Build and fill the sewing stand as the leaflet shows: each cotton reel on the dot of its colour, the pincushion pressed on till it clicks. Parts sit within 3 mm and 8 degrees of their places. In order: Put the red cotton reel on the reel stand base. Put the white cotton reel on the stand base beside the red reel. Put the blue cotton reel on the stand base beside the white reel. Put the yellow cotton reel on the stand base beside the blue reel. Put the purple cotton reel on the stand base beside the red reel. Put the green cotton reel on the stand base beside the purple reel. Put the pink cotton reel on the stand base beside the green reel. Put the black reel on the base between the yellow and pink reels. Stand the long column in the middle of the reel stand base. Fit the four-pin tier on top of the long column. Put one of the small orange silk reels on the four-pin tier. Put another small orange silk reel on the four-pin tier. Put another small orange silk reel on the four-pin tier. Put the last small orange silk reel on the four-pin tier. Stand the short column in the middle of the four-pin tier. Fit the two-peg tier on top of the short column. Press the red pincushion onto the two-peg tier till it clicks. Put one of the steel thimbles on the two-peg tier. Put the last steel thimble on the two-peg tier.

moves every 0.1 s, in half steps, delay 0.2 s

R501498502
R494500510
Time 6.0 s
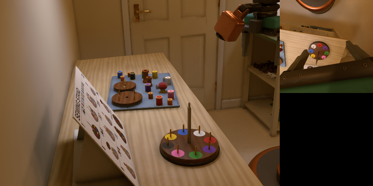C523 R582572475499600500550500413110

R482500525
R463510549
R443524571500500500460
R431538587500500500460
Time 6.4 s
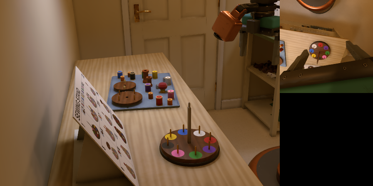C523 R580572477500600500550500413110

R427544593500500500460
R428546595501500502472
R428548595501500502500
R425550594
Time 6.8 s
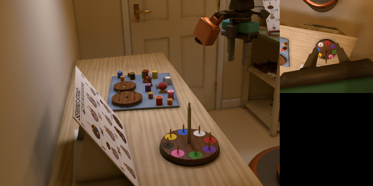C523 R568579492500600499550499413042

R425552594
R426552591
R429554592
R428556590
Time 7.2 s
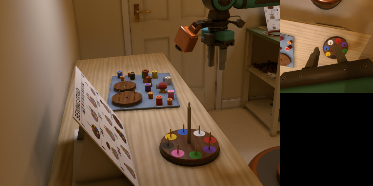C523 R555588508500600499550499413042

R429556592
R428556590
R428556590
R428558590
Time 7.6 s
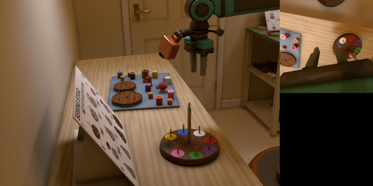C523 R542598523500600500550500413042

R430560589
R430560589
R431562587
R431564587
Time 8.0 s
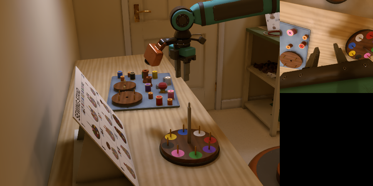C523 R529609539500600500550500413042

R432566586
R435568582
R438572576
R450568563
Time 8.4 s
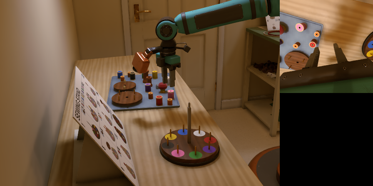C523 R517620554500600500550500413042

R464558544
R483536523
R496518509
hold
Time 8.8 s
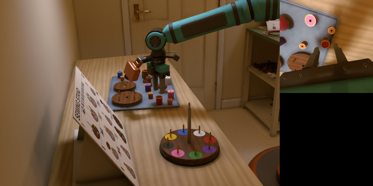C523 R508632564500600500550500413042

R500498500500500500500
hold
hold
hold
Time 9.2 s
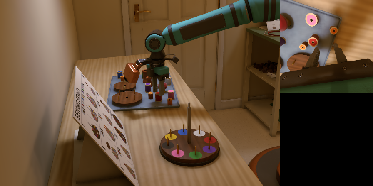C523 R508633565500600500550500413042

R503494501
R504484507
R504474520
R504472546
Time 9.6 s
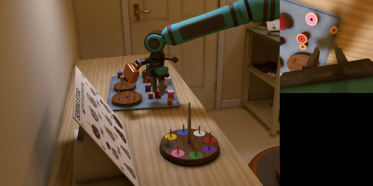C523 R507633565500600500550500413042

R503482569
R503502582
R503520578
R505532556
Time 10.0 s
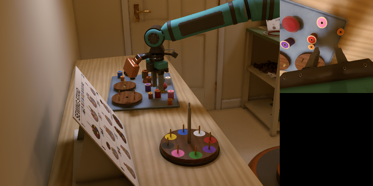C523 R508630574500600500550500413042

R503532532
R504528512
R502524504
R502524499
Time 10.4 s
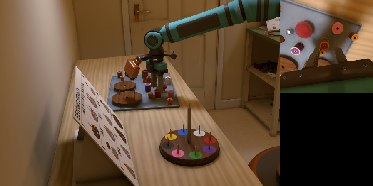C523 R508635583500600500550500413042

R502524499
R502520499
R502512499
R502506499
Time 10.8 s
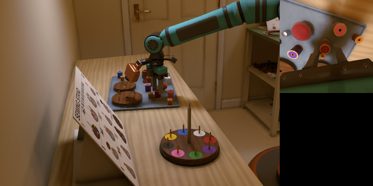C523 R508640583500600500550500413042

R502502499500500500482
hold
hold
hold
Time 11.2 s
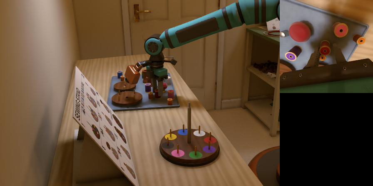C523 R508642583500600500550500413029

R504492498
R505478497501500502494
R509460486
R517446459
R528440429500498500500
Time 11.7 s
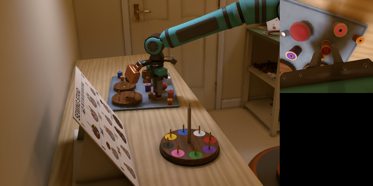C523 R508640583500600500550500413028

R538442405
R544448391500496500500
R545456385498496501500
R546462383497494499500
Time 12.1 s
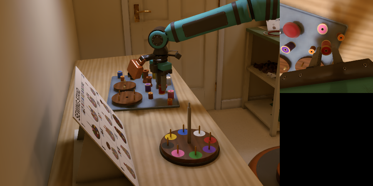C523 R512631571500600501551501414028

R546466383
R546468383499496498500
R547472380500496500500
R549474379498496501500
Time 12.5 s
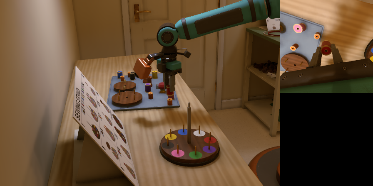C523 R520624551500600500553500415028

R547476380498496501500
R547480380497496499500
R546484378499494498500
R548486377
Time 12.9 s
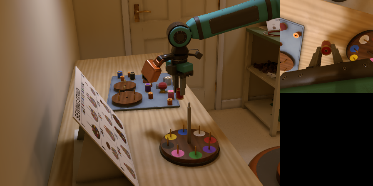C523 R528620530500600501555501417028

R548488377498496501500
R549492379498496501500
R549498379498496501500
R547508380499496498500
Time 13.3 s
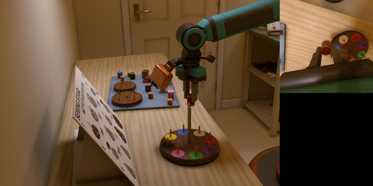C523 R536618509500600501558501418028

R545520383497496499500
R541530394497496499500
R531538422
R519540454
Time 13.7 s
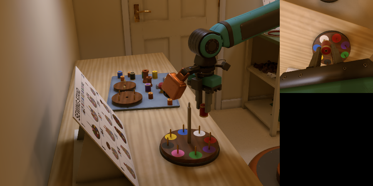C523 R544620488500600501560501420028

R508528480
hold
hold
hold
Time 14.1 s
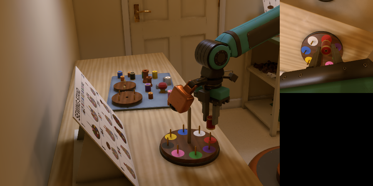C523 R547626480500600500560500420028

R500500500
R500508500
R499518498
R500524500
R502528499
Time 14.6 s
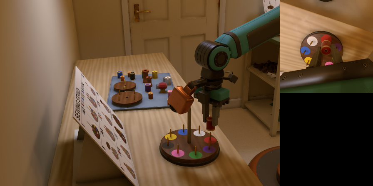C523 R547627480500600500560500420028

R503534501
R503540501
R503536501
R500526500
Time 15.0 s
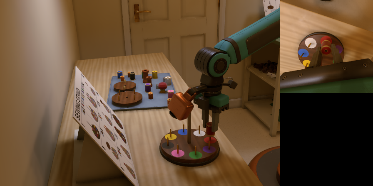C523 R547633480500600500560500420028

hold
R503504501
hold
R503498501
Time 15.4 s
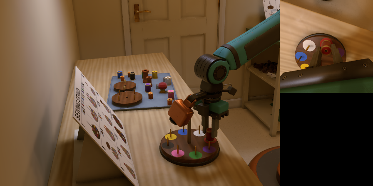C523 R547638480500600500560500420028

hold
R500498500500500500514
hold
hold
hold
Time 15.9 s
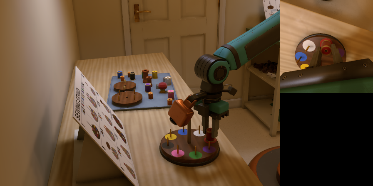C523 R547638480500600500560500420032

R503492501
R503472501
R500444504
R498414522
R494398544500502500500
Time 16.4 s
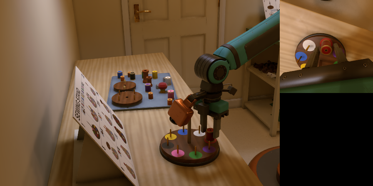C523 R547637480500600500560500420042

R490402575500504500500
R485420601500506500500
R481444619502508499500
R480462628502508499500
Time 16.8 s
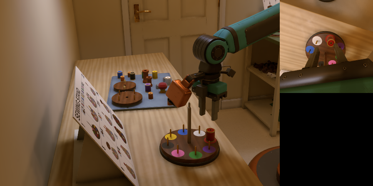C523 R546621486500600500560500420042

R479476631502508499500
R479484636501506502500
R479492636503506501500
R479498636503506501500
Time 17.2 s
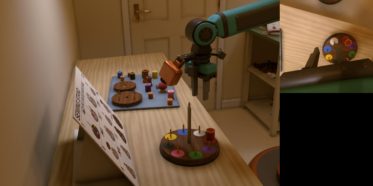C523 R542613507500600499556499417042

R479504636502508499500
R481506635
R481510635503506501500
R481512635503506501500
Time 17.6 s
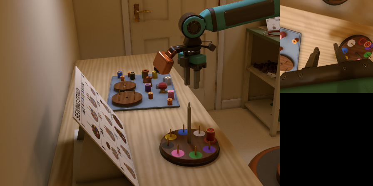C523 R538612530500600499552499415042

R479516636503508501500
R479518636503508501500
R479520636503508501500
R480522633503506501500
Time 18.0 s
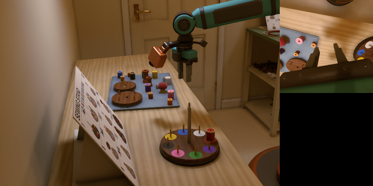C523 R534614554500600499549499413042

R480524633500506500500
R480526633500506500500
R480528633502508499500
R482530632503508501500
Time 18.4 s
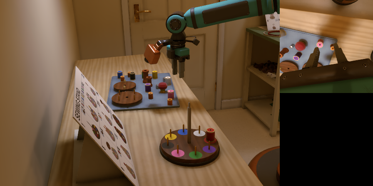C523 R530618577500600500545500411042

R481532630503508501500
R481536630503506501500
R480538628503506501500
R481540619
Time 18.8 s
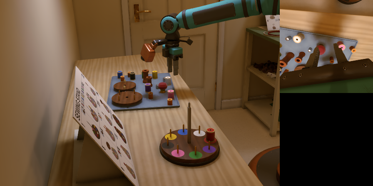C523 R527623600500600499541499409042

R487536595
R492530566
R495518534
hold
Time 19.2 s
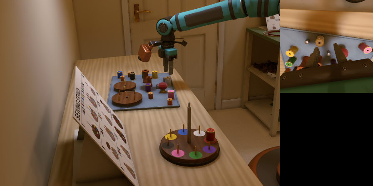C523 R523630620500600500538500408042

R501502502
R503498501500502500500
hold
hold
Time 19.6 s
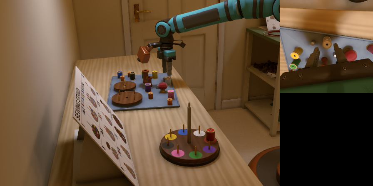C523 R522632625500600500538500408042

R504500498
R504510495
R506524494
R507534496
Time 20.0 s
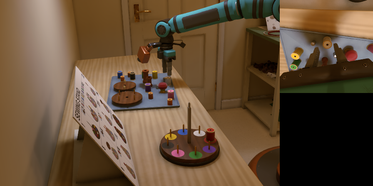C523 R522633625500600500538500407042

R505538497
R504532498
R502524499
hold
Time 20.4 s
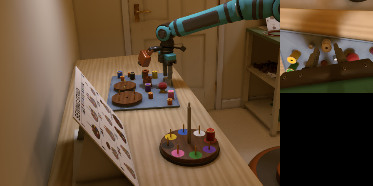C523 R523638625500600500538500407042

R503504501500500500481
hold
hold
R502498499
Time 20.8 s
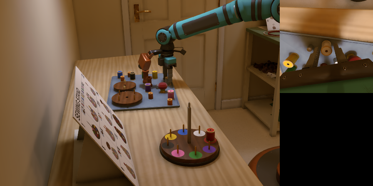C523 R523641625500600500538500407036

R501494497
R502478495500500500493
R504462482500500500504
R509448450
R514446416
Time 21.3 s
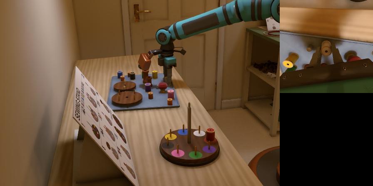C523 R523641624500600500538500407029

R517450387
R517458373
R518466368
R520470367
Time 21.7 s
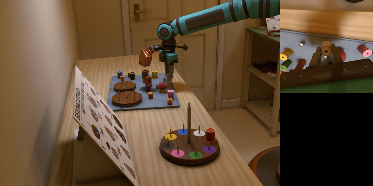C523 R524632612500600501538500407029

R521474364
R521476364
R520480363
R518480364
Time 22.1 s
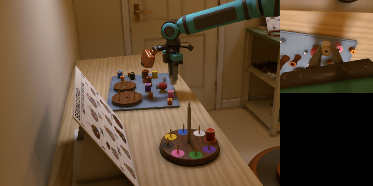C523 R527627589500600501538501407029

R518482364
R518482364
R520486363
R520488363
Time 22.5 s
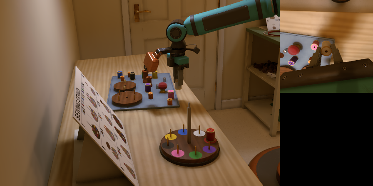C523 R530624566500600501538501407029

R520488363
R520490363
R520492363
R520496363
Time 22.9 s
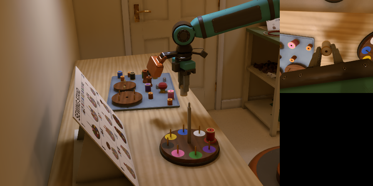C523 R533622542500600501538501407029

R519498361
R520502363
R518508364
R517514373
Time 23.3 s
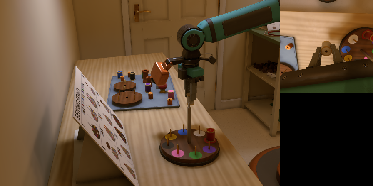C523 R537622518500600501538501407029

R513522400
R509526432
R506520465
R502510487500500500500
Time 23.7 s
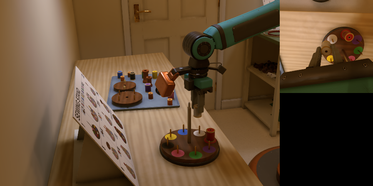C523 R540624496500600501538501407029

R501500497
hold
hold
R503500501
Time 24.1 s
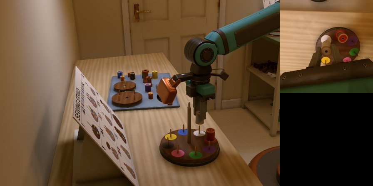C523 R540627492500600500538500407029

R503508501
R503518501
R501524502
R501528502
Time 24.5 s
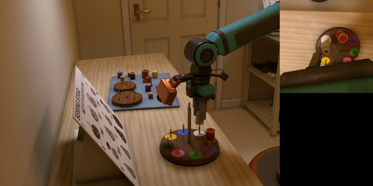C523 R540627492500600500538500407029

R501534502
R502538499
R503536501
R502526499
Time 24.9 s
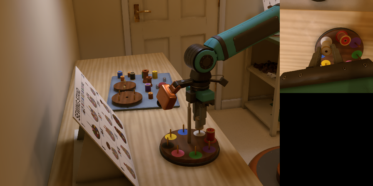C523 R540633492500600500538500407029

hold
hold
hold
R503498501500500500513
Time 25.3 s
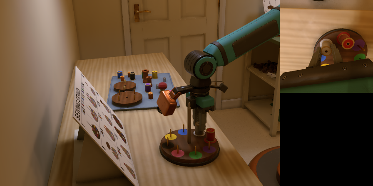C523 R540638492500600500538500407029

hold
hold
R503486501
R501466502
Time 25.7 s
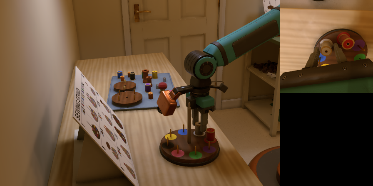C523 R540638492500600500538500407042

R496452514
R486450533
R470458563
R456464591
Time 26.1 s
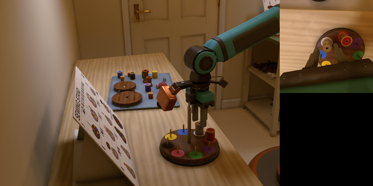C523 R540632493500600500538500407042

R446472612
R444478620500500500500
R443484623
R443486623
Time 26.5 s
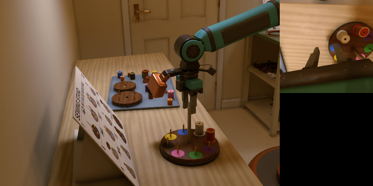C523 R532627509500600500538500407042

R443488623
R443490623
R443490623
R443492623
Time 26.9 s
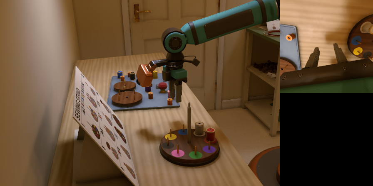C523 R521625530500600499538499407042

R443492623
R443494623
R441494624
R440496622
